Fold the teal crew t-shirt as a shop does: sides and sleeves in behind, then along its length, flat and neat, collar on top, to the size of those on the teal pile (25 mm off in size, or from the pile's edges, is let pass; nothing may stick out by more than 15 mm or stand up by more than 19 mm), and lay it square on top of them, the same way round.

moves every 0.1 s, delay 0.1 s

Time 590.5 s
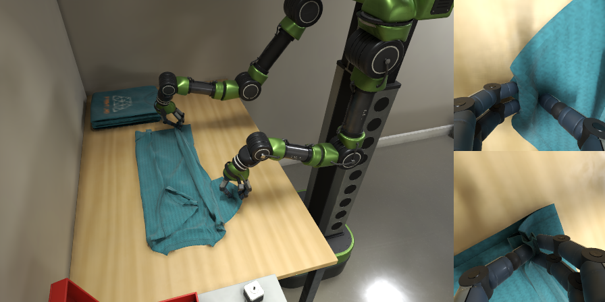C539 R443710558534593515594467491000t500496643i512515643m488509648e523665571 L510715457499600500401499489021t500519645i512479646m488484647e609681481

L499503500t500495500i500504500m500505500
L499503500t500495500i500504500m500505500
L498503500t500495500i500504500m500505500
L498503500t500496500i500504500m500505500
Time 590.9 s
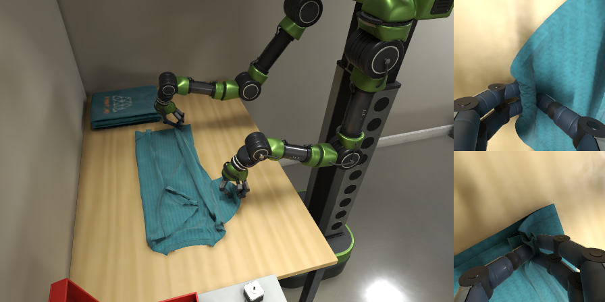C539 R443710558534593515594467491000t500496643i512515643m488509648e523665571 L509715457499600500401499489010t500514645i512484646m488489647e608681481

Lt500496501i500504501m500505500
Lt500496501i500504501m500505500
Lt500495500i500504500m500506499
Lt500500499i500506499m500507499
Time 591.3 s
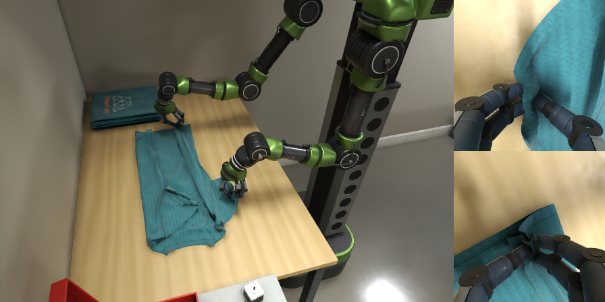C539 R443710558534593515594467491000t500496643i512515643m488509648e523665571 L508715457499600500401499489001t500510646i512488647m488493648e607681480

Lt500500499i500506500
Lm500502499
Li500506500
Li500506500
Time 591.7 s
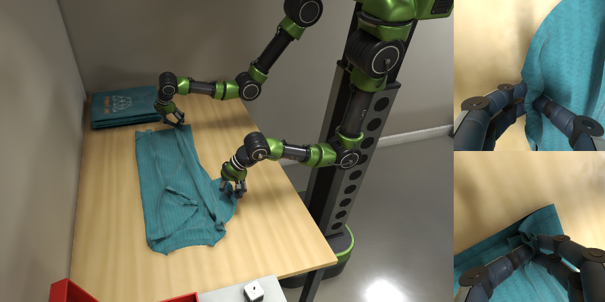C539 R443709558534593515594467491000t500496643i512515643m488509648e523665571 L509715457499600500401499489000t500511646i512492647m488496648e607681480

Lt500499500i500506500
Lt500487494i500510495m500512495
Lt500475486i500519489m500521489
Lt500466478i500526484m500528483
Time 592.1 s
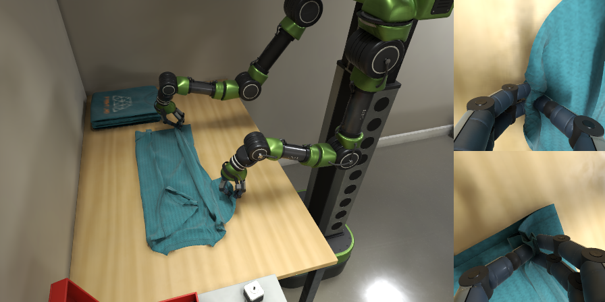C539 R443710558534593515594467491000t500496643i512515643m488509648e523665571 L509715457500600500401500489000t500511646i512496647m488496647e607681480

Li500525485
Lt500468479
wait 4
L501499500
L501498500500501499500
L501493500500502499500
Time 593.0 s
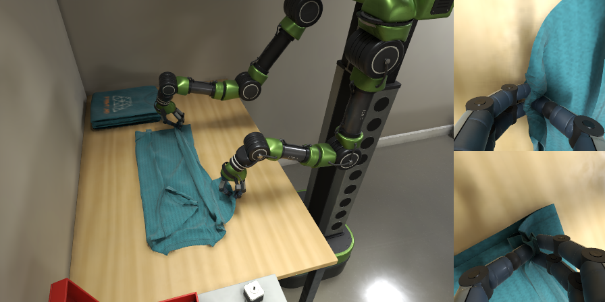C539 R443710558534593515594467491000t500496643i512515643m488509648e523665571 L508715457500600500401500489000t500509645i512496646m488497646e607681480

L500488500500504500500
L499482500500505500500
L499478500500506500500
L498474500500507500500
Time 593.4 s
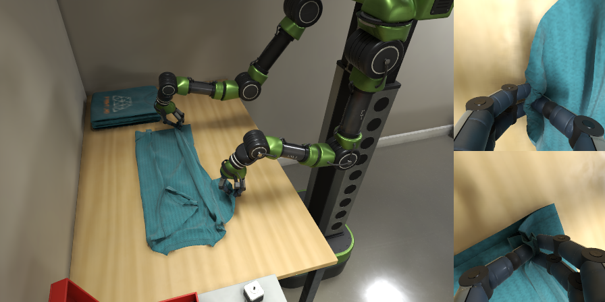C539 R443709558534593515594467491000t500496643i512515643m488509648e523665571 L508711457500600500400500494000t500509645i512496646m488497646e605681480

L496472499500507500500
L494471499
L493470498
L491470498
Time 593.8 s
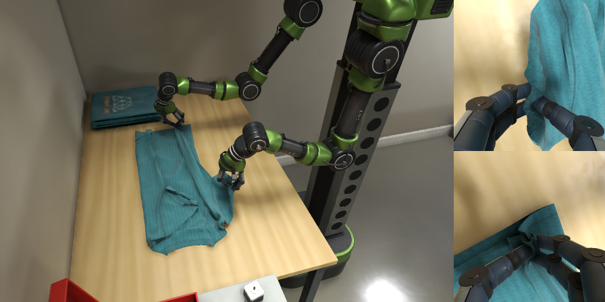C539 R443710558534593515594467491000t500496643i512515643m488509648e523665571 L506701456500600500400500501000t500509645i512496646m488497646e599680478

L489471497
L487472496
L485474495
L483477495
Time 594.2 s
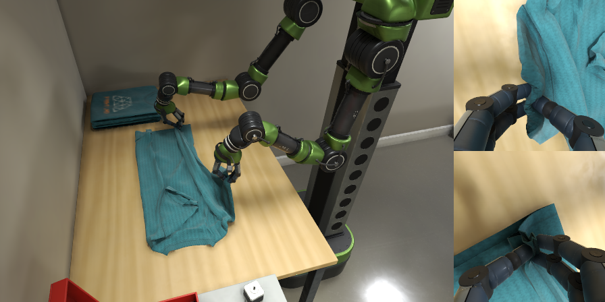C539 R443710558534593515594467491000t500496643i512515643m488509648e523665571 L503692455500600500400500501000t500509645i512496646m488497646e592680476

L482480495
L480481494
L477483493
L475485492500499500500
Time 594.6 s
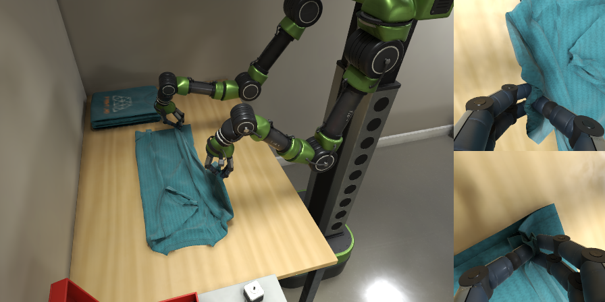C539 R443710558534593515594467491000t500496643i512515643m488509648e523665571 L495684453501600500400501501000t500509645i512496646m488497646e580676472

L474488492
L474493492501499499500
L474498492501499499500
L474503491501498498500
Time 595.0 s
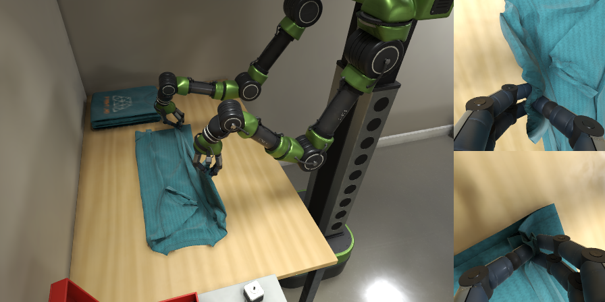C539 R443710558534593515594467491000t500496643i512515643m488509648e523665571 L487680451501600500400501500000t500509645i512496646m488497646e572674470

L473507491501498498500
L474511492501498497500
L474514492501498497500
L476515493501498497500
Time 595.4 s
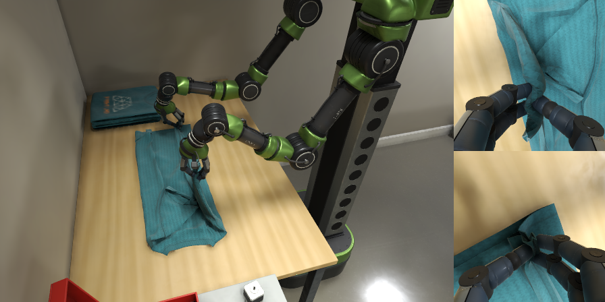C539 R443710558534593515594467491000t500496643i512515643m488509648e523665571 L477683447505600502400505498000t500509645i512496646m488497646e564670468

L477515493501499497500
L479517493501499497500
L480519494502499497500
L481521494502499496500
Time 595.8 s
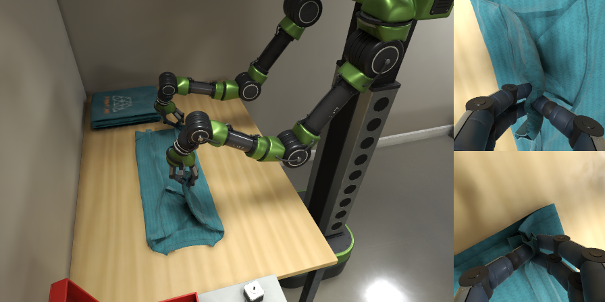C539 R443710558534593515594467491000t500496643i512515643m488509648e523665571 L468688445510599504401510496000t500509645i512496646m488497646e557665466

L482522494502499496500
L483523494501499496500
L485523495501499497500
L487522496501500498500
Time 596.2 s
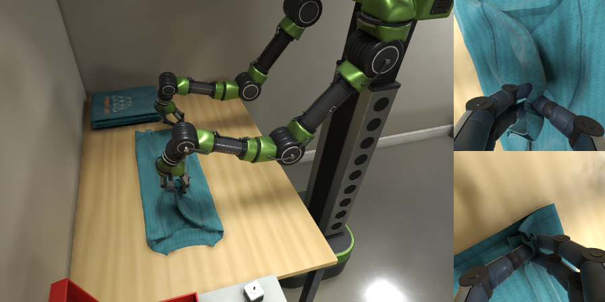C539 R443710558534593515594467491000t500496643i512515643m488509648e523665571 L462697443515599506401516495000t500509644i512496646m488497646e551661464

L489521497501500498500
L491518497501500498500
L493515498
L496510498
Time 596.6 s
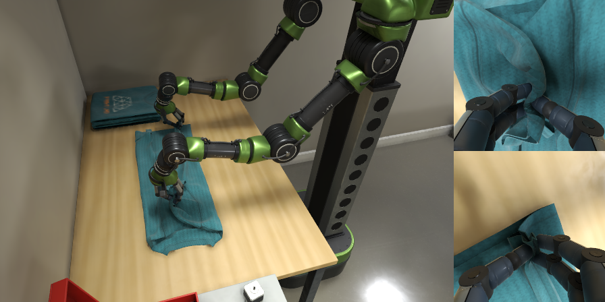C539 R443710558534593515594467491000t500496643i512515643m488509648e523665571 L457705441519598508402520495000t500509644i512496646m488497646e546656462

L498507499500500500500
hold
hold
hold
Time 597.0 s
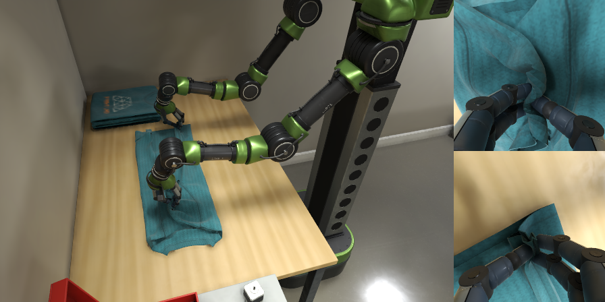C539 R443710558534593515594467491000t500496643i512515643m488509648e523665571 L456708441520598508402520495000t500509644i512496646m488497646e545656462

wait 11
L501497500
R501498500 L502495501
R502498500 L503492501
R503497501 L505490501
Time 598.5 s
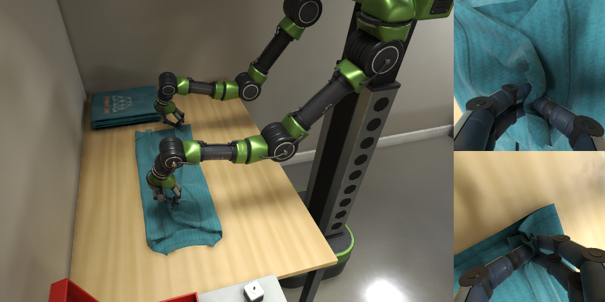C539 R443709558534593515594467491000t500496643i512515643m488509648e523665571 L456707441519598508402520495000t500509644i512496646m488497646e545656462

R504497501 L508488502
R504497501 L510487503
R504498501 L512489504
R505499501 L514493504
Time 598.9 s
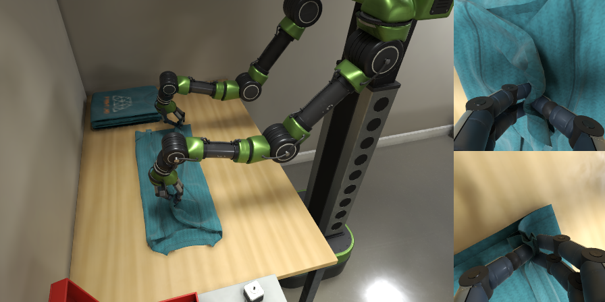C539 R444709558534593515594467491000t500496643i512515643m488509648e524666571 L458703441519598508402520495000t500509644i512496646m488497646e547657462

R506499502 L516497505
R506500502 L517501505
L512504504
R502501501 L506507502
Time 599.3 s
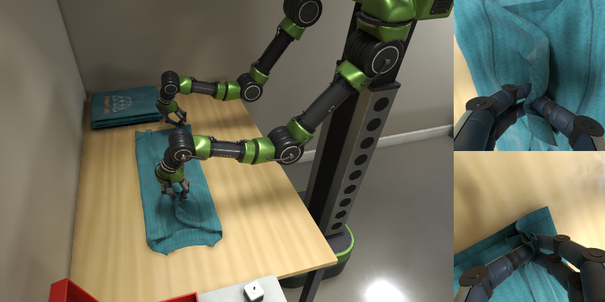C539 R446709558534593515594467491000t500496643i512515643m488509648e526667572 L464703443519598508402520495000t500509644i512496646m488497646e552661464

R501501500 L500510500
R501502500 L498511499
R501502500 L498509499
L499506499
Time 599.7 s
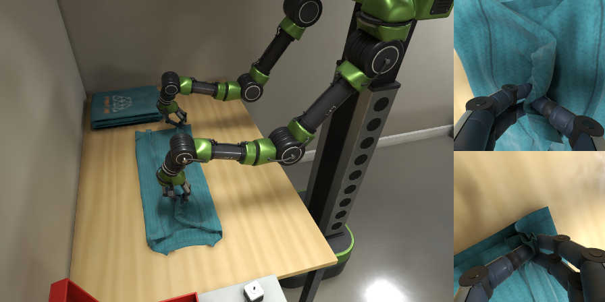C539 R446709558534593515594467491000t500496643i512515643m488509648e526667572 L463706443520598508402520495000t500509644i512496646m488497646e552662464

hold
hold
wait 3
L501498501
R501497501 L501495501500500501500
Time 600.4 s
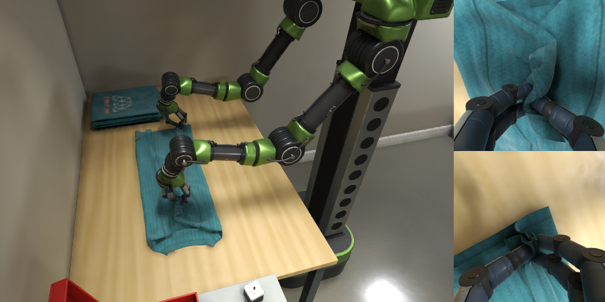C539 R446710558534593515594467491000t500496643i512515643m488509648e526667572 L463707443519598508402520495000t500509644i512496646m488497646e552661464

R502495501499500501500 L502491501
R503493501499500502500 L503487501500500502500
R504492501499500503500 L505483501499500502500
R505491501499500503500 L507480502499501502500
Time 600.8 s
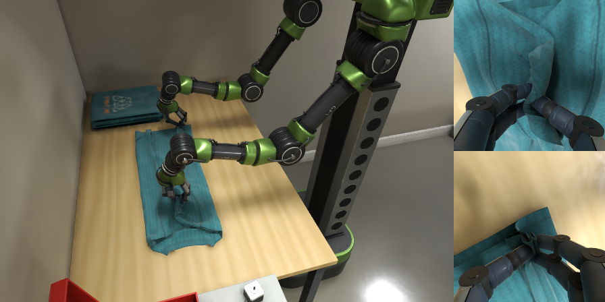C539 R446709559533593514594468491000t500496643i512515643m488509648e526667572 L463705443518598508402519495000t500509644i512496646m488497646e552662464

R506489502498500504500 L509477503499501503500
R507489502498500504500 L510476503499501503500
R508489503498500504500 L512476504499501503500
R509490503498500504500 L514476504499501503500
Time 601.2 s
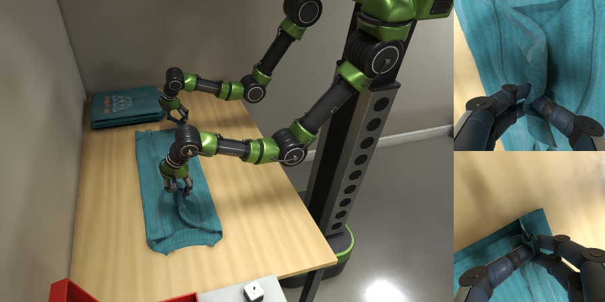C539 R448705559529595512596472492000t500496643i512515643m488509648e529669573 L465697444515599507401515496000t500509644i512496646m488497646e555664465

R509491504498500505500 L517477505499501503500
R510492504498500505500 L518478506499501504500
R511493504498500505500 L521480507499502503500
R512493504498500504500 L522481507499502503500
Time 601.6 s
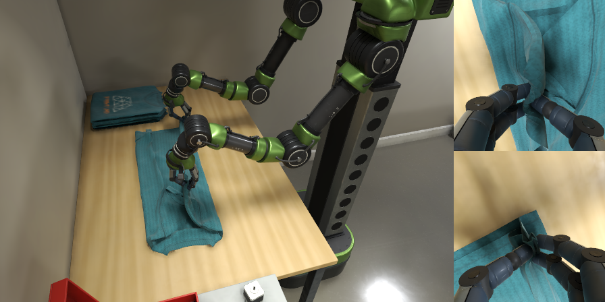C539 R451702560523597510597478493000t500496643i512515643m488509648e535672575 L471689446510599505401510497000t500509644i512496646m488497646e560667466

R512495504498501504500 L523484507498502503500
R511496504498501504500 L523487507498501503500
R511496504498501505500 L525489508499501503500
R511496504498501505500 L526490508499501503500
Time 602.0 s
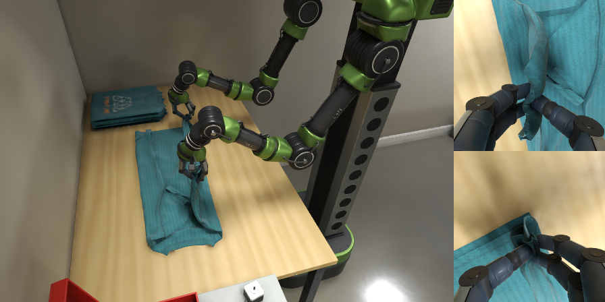C539 R454700561517598507598483492000t500496643i512514643m488509648e541675577 L479683448506600502400506499000t500509644i512496646m488497646e566671468

R512497504498501505500 L527492509499501504500
R513498504498501504500 L527494509499501503500
R513498503499501504500 L527496509499501503500
R513499503499500504500 L526498508499502502500
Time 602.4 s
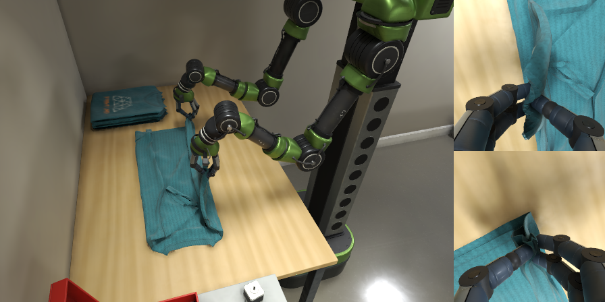C539 R458700563512599504599489492000t500496643i512514643m488509648e547677579 L488681451501600501400501500000t500509644i512496646m488497646e574675471

R513501504499500504500 L525502508
R514502504498501503500 L525505508500502500500
R514503504498501503500 L523509507500502500500
R513503503499501503500 L521511506
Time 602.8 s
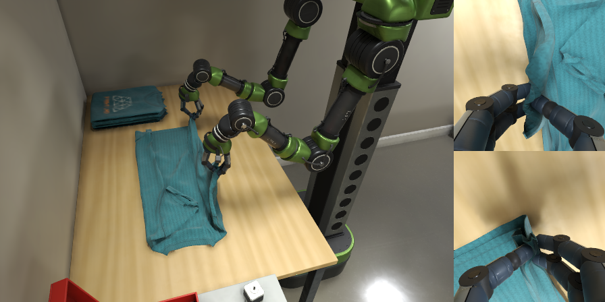C539 R463700564507600503599493491000t500496643i512514643m488509648e554678580 L497682454500600500400500502000t500509644i512496646m488497646e583677473

R511503503499501503500 L518511505500501500500
R509503502 L515509505
R507502502 L511507503500501499500
R505502502500500501500 L507505502
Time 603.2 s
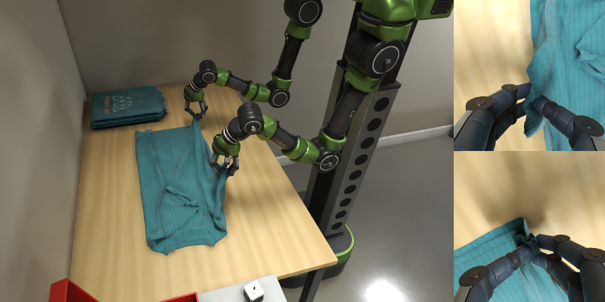C539 R466701565504600502599496490000t500496643i512514643m488509648e558679582 L503685456499600500400499503000t500509644i512496646m488497646e589679475

R503501501
hold
hold
hold
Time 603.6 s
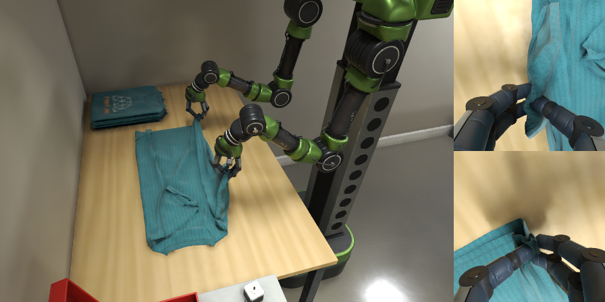C539 R467702565504600502599497490000t500496643i512514643m488509648e559680582 L504686456500600500400500504000t500509644i512496646m488497646e590679475

L501499501500500501500
hold
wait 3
R500499500 L499499499
R499499500500500499500 L498498499
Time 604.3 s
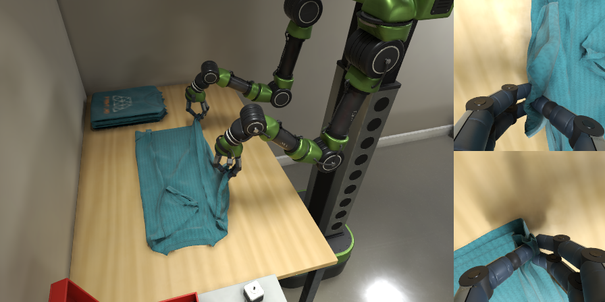C539 R467702565504600502599497490000t500496643i512514643m488509648e559680582 L504686456500600500400500504000t500509644i512496646m488497646e590679475

R497499499 L495497498
R496499499500499498500 L492497497
R494499498501499498500 L488496496
R492499497501499497500 L485496495500499500500
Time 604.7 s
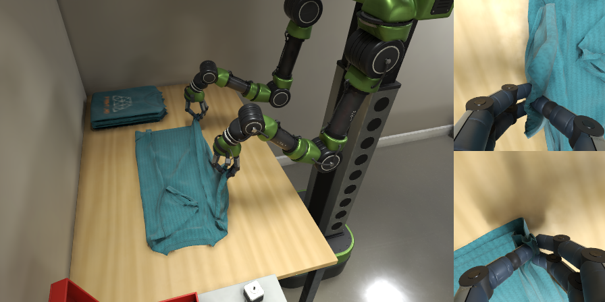C539 R466702565505600502599495490000t500496643i512514643m488509648e558679581 L502686455500600500400500504000t500509644i512496646m488497646e588679475

R490498496502499496500 L482496494
R490499497502499496500 L480497493500499500500
R491499497502499496500 L479499493500499499500
R492500498501499496500 L479501493500498498500
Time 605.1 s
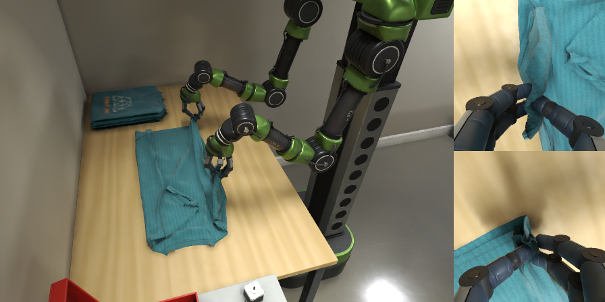C539 R462702563510599504599490492000t500496643i512514643m488509648e551678579 L495685453500600500400500503000t500509644i512496646m488497646e580677472

R492500498501499496500 L479503493501498498500
R492501498502499496500 L479504494501498498500
R492501498502499496500 L479505494501498498500
R493501498502499496500 L480506494501498497500
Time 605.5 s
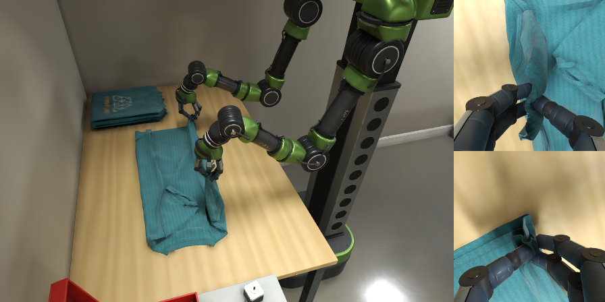C539 R459702563514599506599486493000t500496643i512514643m488509648e546677578 L488686451503600501400503501000t500509644i512496646m488497646e575675471

R493501498502500496500 L480507494501498497500
R493502498502500495500 L481509494501498497500
R492502497502500496500 L482511494501498497500
R492503498502500496500 L482513494502498497500
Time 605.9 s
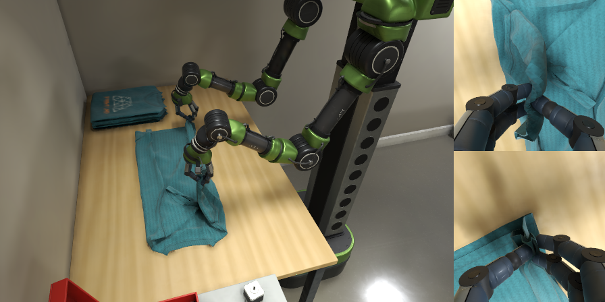C539 R457703562520598508598481493000t500496643i512514643m488509648e541675577 L480689449507600503400507498000t500509644i512496646m488497646e568672469

R492503498502500496500 L483514494502499497500
R492504498501500496500 L483515494501499497500
R492504497501500496500 L485515495501499497500
R492505497502500496500 L486515496501499497500
